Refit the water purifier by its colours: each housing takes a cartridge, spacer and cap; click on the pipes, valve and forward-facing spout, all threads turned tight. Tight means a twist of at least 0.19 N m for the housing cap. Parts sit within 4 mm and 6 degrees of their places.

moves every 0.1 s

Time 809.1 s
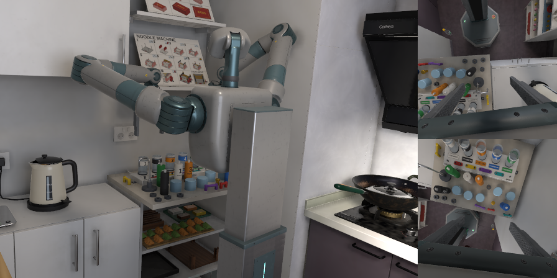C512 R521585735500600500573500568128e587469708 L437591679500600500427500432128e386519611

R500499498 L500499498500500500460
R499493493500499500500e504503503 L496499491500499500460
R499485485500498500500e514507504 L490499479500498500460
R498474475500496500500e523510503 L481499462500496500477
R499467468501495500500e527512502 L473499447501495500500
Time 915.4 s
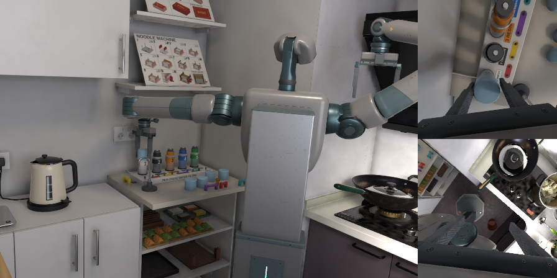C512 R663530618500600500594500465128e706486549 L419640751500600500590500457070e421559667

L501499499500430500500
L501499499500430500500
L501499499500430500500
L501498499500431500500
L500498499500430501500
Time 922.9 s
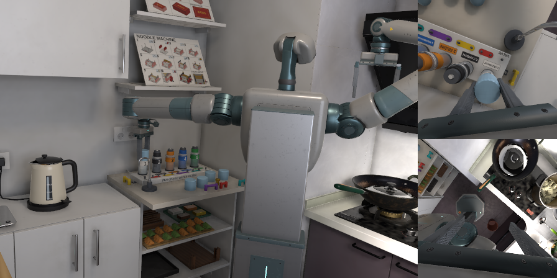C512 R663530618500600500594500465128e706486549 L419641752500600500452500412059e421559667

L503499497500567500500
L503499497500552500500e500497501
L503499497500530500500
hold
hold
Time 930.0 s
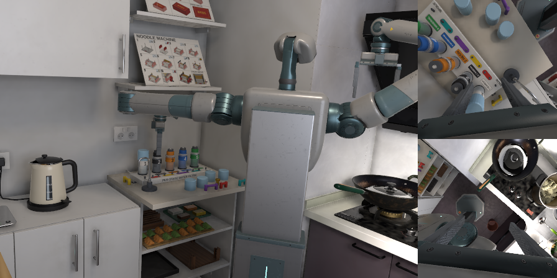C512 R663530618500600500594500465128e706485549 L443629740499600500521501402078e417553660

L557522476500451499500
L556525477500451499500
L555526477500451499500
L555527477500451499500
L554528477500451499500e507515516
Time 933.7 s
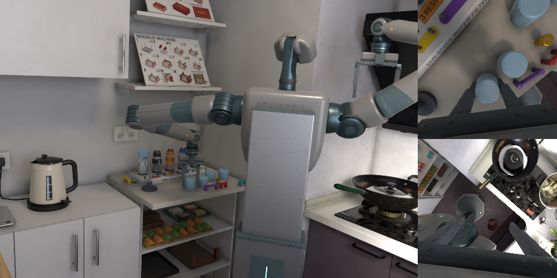C512 R663530618500600500594500465128e706485549 L486665722500600500600500507059e424570671

L481456508500460500500
L475451513500451500500
L471450518500446500500
L465452524500444500500
L462454530500444500500
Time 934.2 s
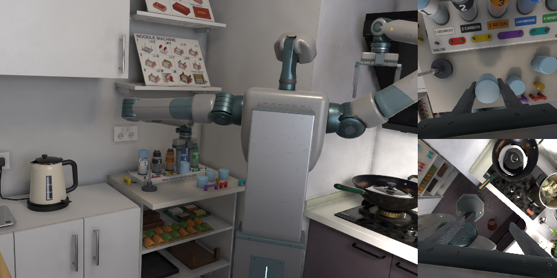C512 R663530618500600500594500465128e706485549 L475645729500600500571500571059e420561666

L458458536500444500500
L457462539500444500500
L457468540500444501500e505497513
L458474539500444501500
L458480538500444501500
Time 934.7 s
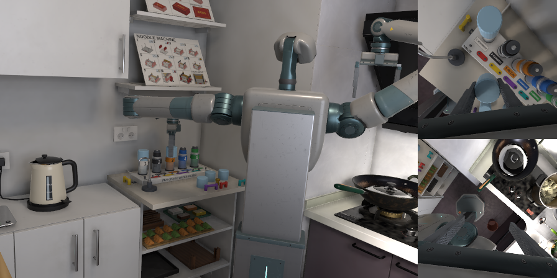C512 R663530618500600500594500465128e706485549 L456630746501600499492501600059e421558669

L459487537501444501500
L461493535501446501500
L463498532501449502500
L470500526500457501500
L478501520500468501500
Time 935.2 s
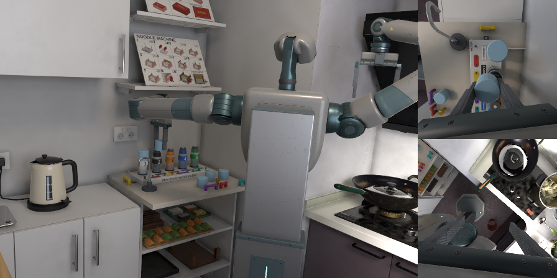C512 R663530618500600500594500465128e706485549 L439627762501600500423501563059e426561678

L487501512501481501500
hold
hold
L501499498500500501500
hold
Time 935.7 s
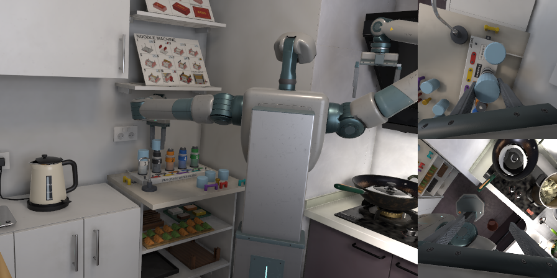C512 R663530618500600500594500465128e706485549 L436627765500600500413500549059e428562680

L501499499
L501499499500500500500
L501501499
L502505500
L502514500
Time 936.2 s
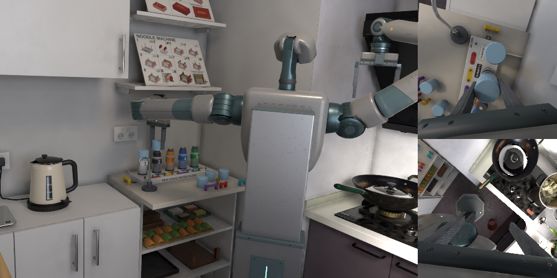C512 R663530618500600500594500465128e706485549 L436628765500600500413500549059e428563680

L502524499
L501527499
L500523499
L500513499
L500506498500501500500
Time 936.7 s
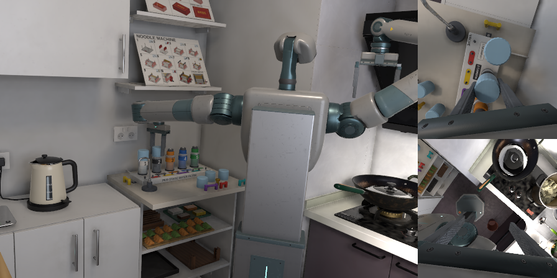C512 R663530618500600500594500465128e706485549 L436637765500600500413500549059e429565681

L500505498500519500500
L500505498500542499500
L501505499499561499500
L501505499499569499500
L502502498500570500500
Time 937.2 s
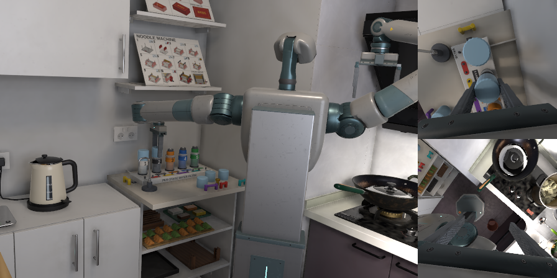C512 R663530618500600500594500465128e706485549 L436638765500600500457500590059e429566681

L501502498500571500500
L501502498500571500500
L501502498500571500500
L501502498500570500500e500498501
L501502499500570500500
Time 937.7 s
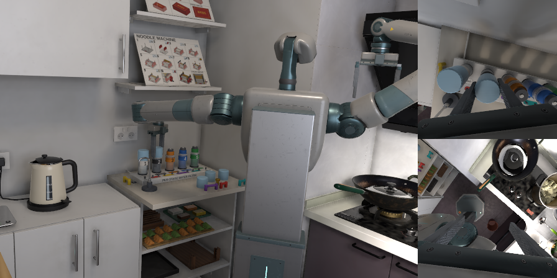C512 R663530618500600500594500465128e706485549 L436638765500600500558500581059e429565681

L501502499500571500500
L501502499500571500500
L502502499500571500500
L502502499500570500500
L502502499500570500500
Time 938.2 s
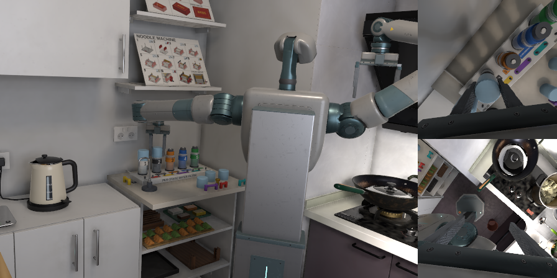C512 R663530618500600500594500465128e706485549 L436638765500600500599500488059e429565681

L502502499500571500500
L502501499500571500500
L502501499501571500500
L502501499501571500500e499496500
L502501499500571500500
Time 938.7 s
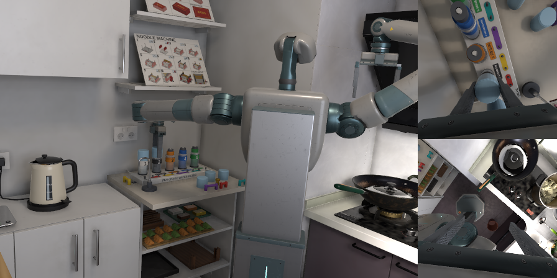C512 R663530618500600500594500465128e706485549 L436638765500600500547500412059e429564681

L502501499500570500500
L502501499500570500500
L502501499500570500500
L502501498500571500500
L502501498500571500500
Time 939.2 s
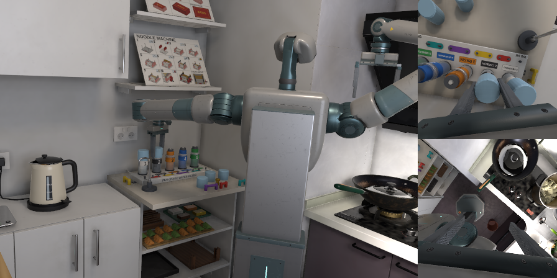C512 R663530618500600500594500465128e706485549 L436638765500600500437500422059e429564681

L502501498500556500500
L502501498500533500511
L502501498500498500500
L502500499500466500500
L501498499501443500500
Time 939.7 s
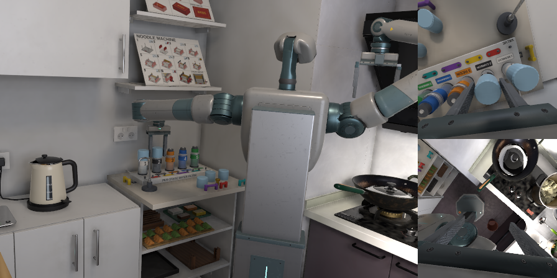C512 R663530618500600500594500465128e706485549 L436639765500600500415500447070e429564681

L501498499501434500500
L500498498500431500500
L501498499500431500500
L501499499500431500500e500497500
L501499499501431500500
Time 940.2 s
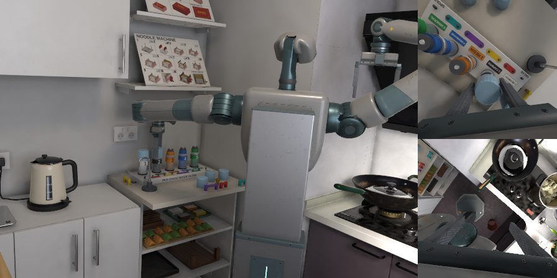C512 R663530618500600500594500465128e706485549 L437639765500600500502500400070e429564681

L500498499501431500500
L500498499500430500500
L501498499500430500500
L501499499500431500500
L501499498501431500500
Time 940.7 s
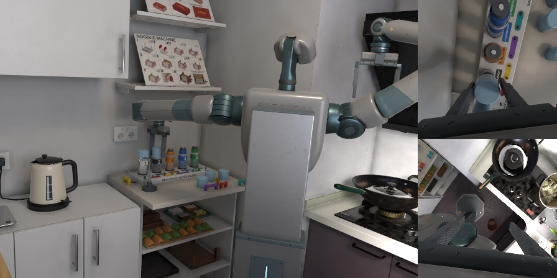C512 R663530618500600500594500465128e706486549 L436639765500600500583500444070e429564681

L500499498501431500500
L500498499500431500500
L501498499500431500500
L501499499500431500500
L501499499500430500500
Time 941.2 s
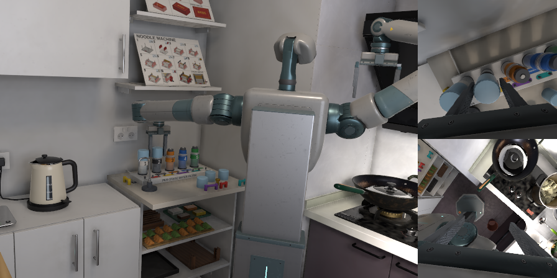C512 R663530618500600500594500465128e706486549 L436639765500600500584500554070e429565681

L500499499500430500500
L501498499500431500500
L501498499500431500500
L501498499500431500500
L500499499500431500500e500498499
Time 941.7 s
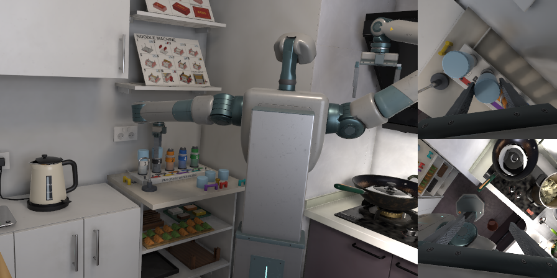C512 R663530618500600500594500465128e706486549 L436639765501600500505500600070e429566681

L500499498500431500500
L500498499500431500500
L501498499500431500500
L501499499500445500500
L501499498500468500500
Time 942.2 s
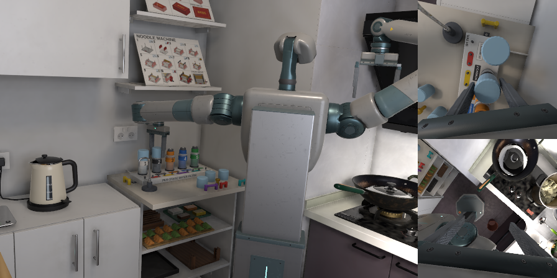C512 R663530618500600500594500465128e706485549 L436639765500600500412500547070e429566681

hold
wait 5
L501498499
hold
hold
L501498499500504500486
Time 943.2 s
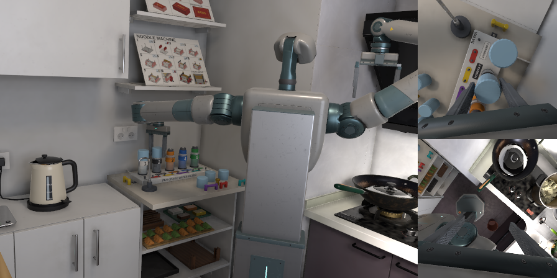C512 R663530618500600500594500465128e706485549 L436639765501600500407500538070e429566680

L501499499500523501500
L502499499500546500500
L502499498500563500500
L502499498500569500500
L502499498500570500500
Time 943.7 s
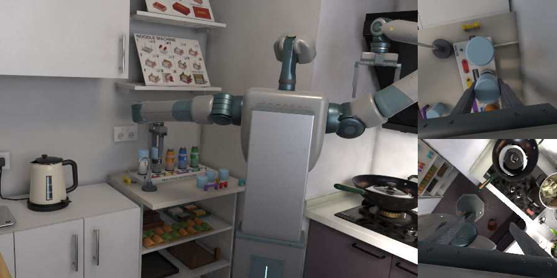C512 R663530618500600500594500465128e706486549 L436639765500600500449500586059e429566680

L502499498500570500500
L503499498500571500500
L503499498500571500500
L503499498500571500500
L503499498500570500500
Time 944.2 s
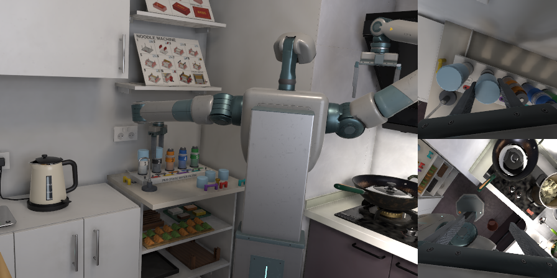C512 R663530618500600500594500465128e706486549 L436639765500600500551500586059e429566681

L503499498500570500500e500496500
L503499498500571500500
L503499498500571500500
L502499498500571500500
L502499498500570500500
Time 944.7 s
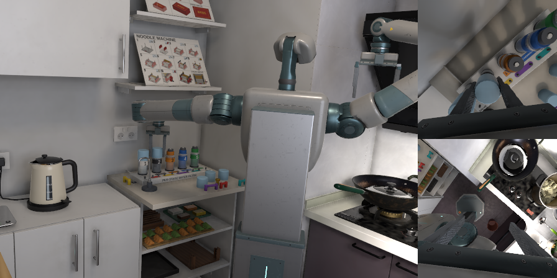C512 R663530618500600500594500465128e706486549 L436639765500600500600500497059e429565681

L502499498500570500500
L502499498500570500500
L503499498500571500500
L503499498500571500500
L502499498500571500500
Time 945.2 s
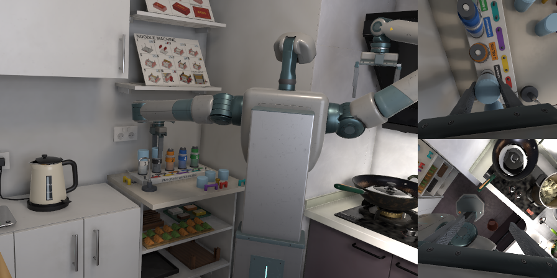C512 R663530618500600500594500465128e706486549 L436639765500600500555500416059e429565681

L502499498500571500500
L502499498500570500500
L502499498500570500500
L502499498500570500500
L502499498500571500500
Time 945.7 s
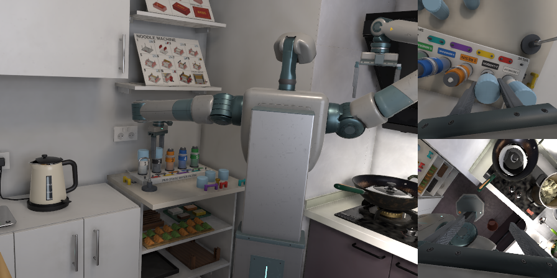C512 R663530618500600500594500465128e706486549 L436639765500600500444500417059e429564681

L503499498500571500500e500496501
L503499498500570500500
L503499498500554500500
L503499498500530500511
L502499498500495500500
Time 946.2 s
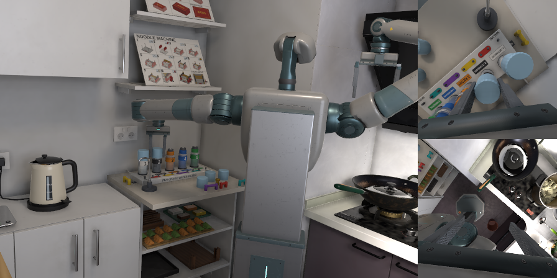C512 R663530618500600500594500465128e706485549 L436639765500600500401500488060e428563681

L501498499500463500500
L500498499500441500500
L501499499500432500500
L501499499500431500500
L501499499500430500500
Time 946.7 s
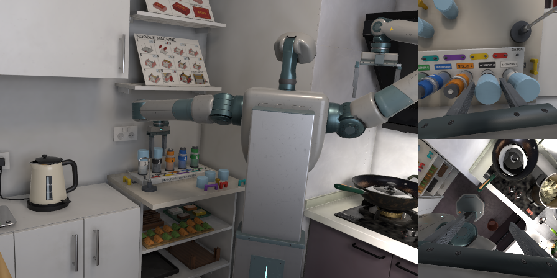C512 R663530618500600500594500465128e706485549 L437640765500600500436500423070e429564681

L501498499500430500500
L501498499501430500500
L501498499501430500500
L500499498500430500500
L500499499500430500500
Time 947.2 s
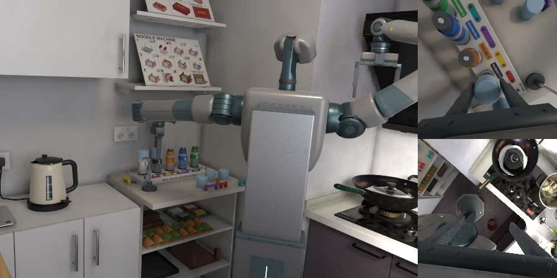C512 R663530618500600500594500465128e706485549 L437639765500600500537500407070e429565681

L500499499500431500500e500497500
L501498499501431500500
L501498499501430500500
L501498499500430500500
L500499499500430500500
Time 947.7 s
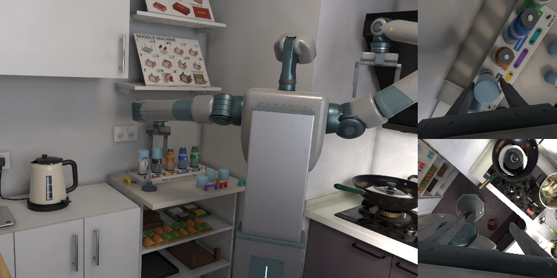C512 R663530618500600500594500465128e706486549 L437640765500600500599500487070e429564681

L501499499500430500500
L501498499500430500500
L501498498500430500500
L500498498500431500500
L500499498500431500500
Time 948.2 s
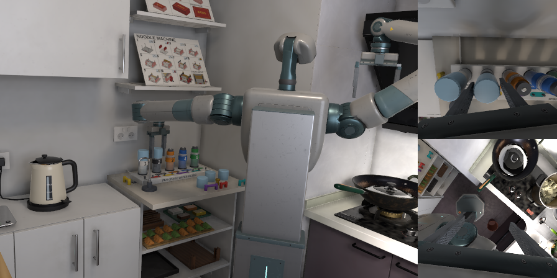C512 R663530618500600500594500465128e706486549 L437639765500600500559500581070e429565681

L501499499500430500500
L501499499500430500500
L501498499500430500500
L500498499500430500500
L500499499500430500500
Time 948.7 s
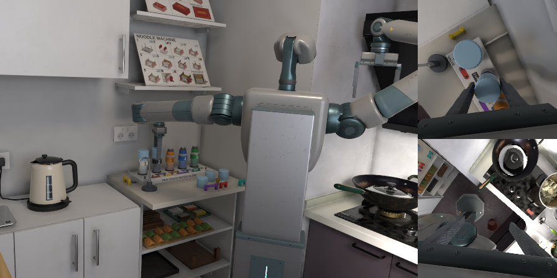C512 R663530618500600500594500465128e706486549 L437639765501600500458500591070e429566680

L501499499500430500500e501500502
L501498499500441500500
L501498499500464500500
hold
L501499499500496500500
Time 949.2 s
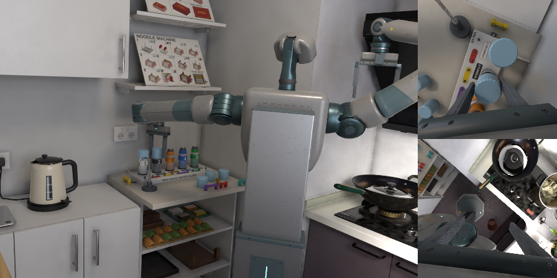C512 R663530618500600500594500465128e706485549 L436640765500600500407500538070e429566680

hold
hold
hold
L500498498500524500486
L500498498500548500500
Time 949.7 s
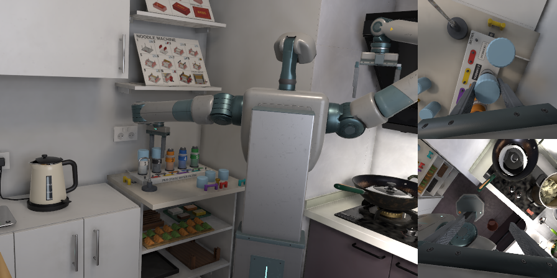C512 R663530618500600500594500465128e706485549 L436640765500600500413500550059e429566681

L503498498500565500500
L502498498500569500500
L502498498500570500500
L502498498500571500500
L502498498500571500500
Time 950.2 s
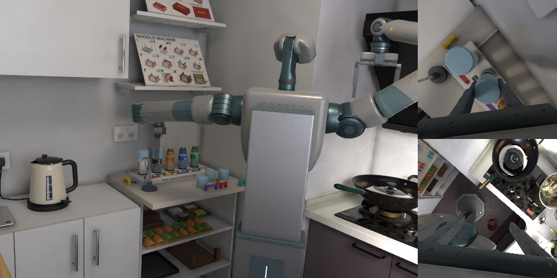C512 R663530618500600500594500465128e706486549 L436640765500600500500500600059e429566681

L502498498500571500500
L502498498500570500500
L502498498500570500500e500495501
L503498498500570500500
L502498498500571500500
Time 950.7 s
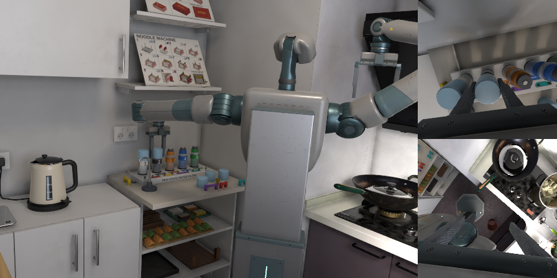C512 R663530618500600500594500465128e706486549 L436640765500600500587500549059e429565681

L502498498500571500500
L502498498500571500500
L502498498500570500500
L503498498500570500500
L503498498500570500500
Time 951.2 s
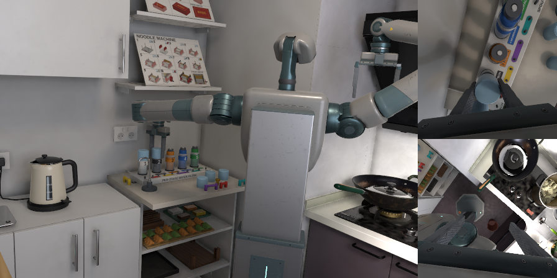C512 R663530618500600500594500465128e706486549 L436640765500600500590500456059e429565681

L503498498500571500500
L503498498500571500500
L502498498500571500500
L502498498500570500500
L502498498500570500500
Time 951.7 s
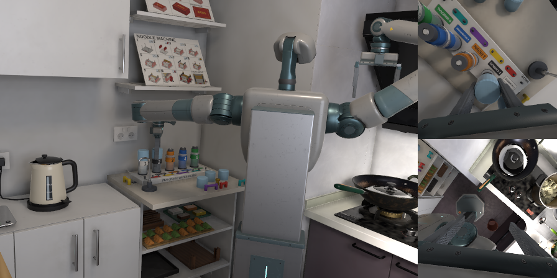C512 R663530618500600500594500465128e706486549 L436640765500600500494500400059e429565681

L503498498500570500500
L503498498500571500500
L503498498500571500500
L503498498500570500500
L503498498500569500500e501498503
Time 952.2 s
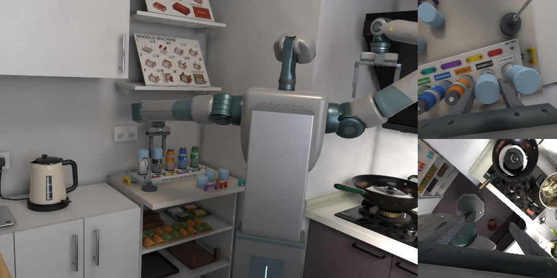C512 R663530618500600500594500465128e706486549 L436640765500600500410500457059e429565681

L503498498500553500500
L502498498500530500511
L502498498500496500500
L502498498500465500500
L501499499500444500500
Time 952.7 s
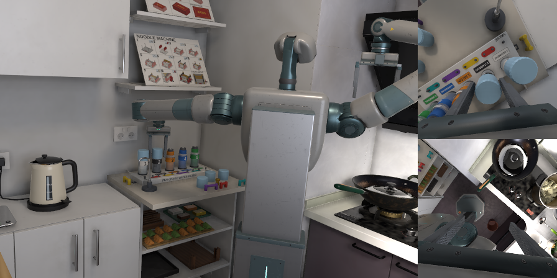C512 R663530618500600500594500465128e706485549 L437640765500600500406500467070e429564681

L501499499500436500500
L500499499500434500500
L500499499500433500500
L501499499500433500500
L501498499500433500500e500497500
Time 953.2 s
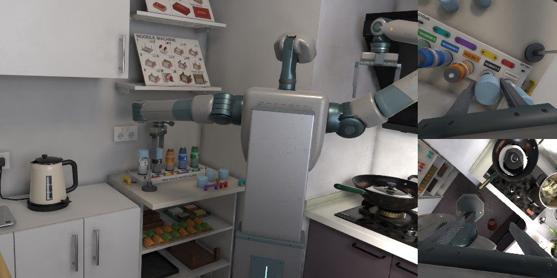C512 R663530618500600500594500465128e706485549 L437640765500600500478500402070e429565681

L501498499501434500500
L500498499501434500500
L500498499500434500500
L500499499500433500500
L501499499500433500500
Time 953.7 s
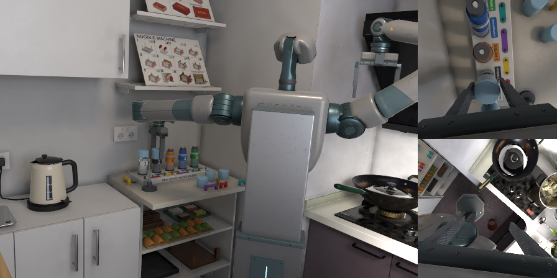C512 R663530618500600500594500465128e706485549 L436640765500600500572500430070e429564681

L501499499500434500500
L501498499501450500500
L501498498501472500485
L501498498500506500500
L501499498500537500500
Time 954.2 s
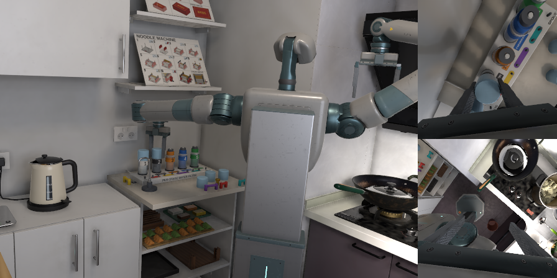C512 R663530618500600500594500465128e706486549 L436640765500600500595500469059e429565681

L503499498500559500500
L502499498500568500500
L502499498500570500500
L502499498500570500500
L502499498500570500500
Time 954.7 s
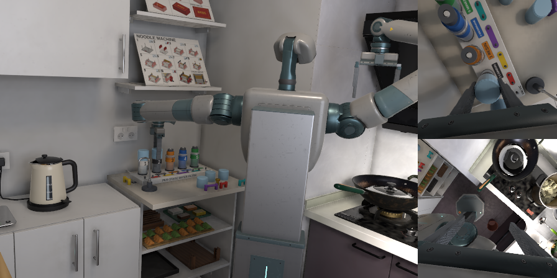C512 R663530618500600500594500465128e706486549 L436640765500600500525500403059e429565680

L503499498500570500500
L503499498500570500500
L503499498500570501500
L503499498500570501500e501498503
L503499498500570501500
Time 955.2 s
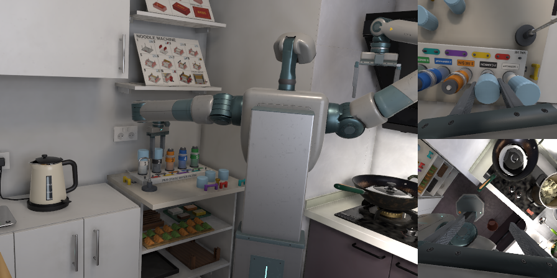C512 R663530618500600500594500465128e706486549 L436640765500600500437500423059e429565681

L502499498500554501500
L502499498500532500500
L502498498500514500506
hold
hold
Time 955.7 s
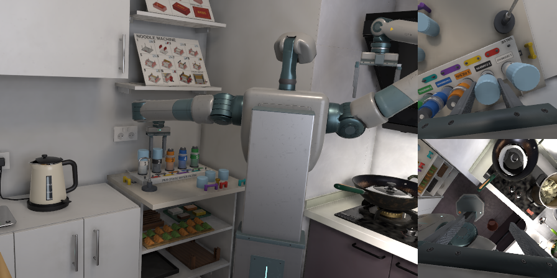C512 R663530618500600500594500465128e706485549 L436641765500600500409500459059e429564681

hold
L502498500
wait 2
L502497500500501500513
L501494499500500500500
L501482499
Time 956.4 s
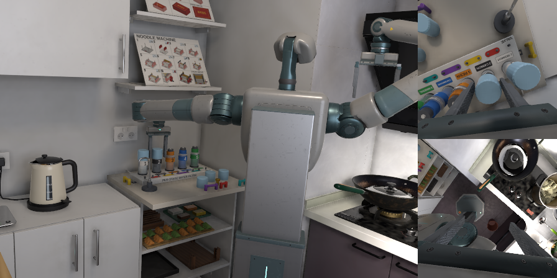C512 R663530618500600500594500465128e706485549 L437640765500600500408500460072e429564681

L501469497500498500500
L505459491501491500500
L511458484501480500500
L520470475500466500500
L527485469499456500506
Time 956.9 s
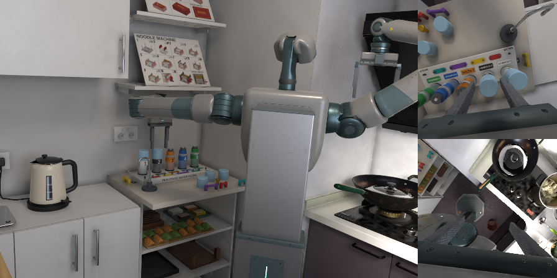C512 R663530618500600500594500465128e706485549 L440626761500600501419500441072e425559676

L532499467499450500500
L536507468500448499500
L539512470500447499500
L542515474500447499500
L545518478500448499500
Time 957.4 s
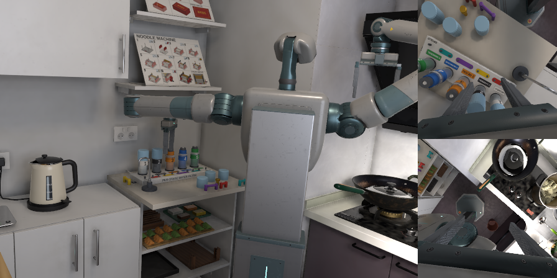C512 R663530618500600500594500465128e706485549 L455628748499600501484500401078e422558669

L547520482500448499500e503505506
L548521485500448499500
L548521487500447499500
L548522487500446499500
L547522488500446499500
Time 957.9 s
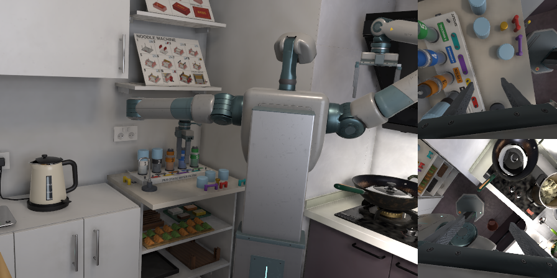C512 R663530618500600500594500465128e706485549 L476638741499600500560501420078e424562674

L545521489500446499500
L544520490500445499500
L544520490500445499500
L543520491500445500500
L536517492500453500500e516517518
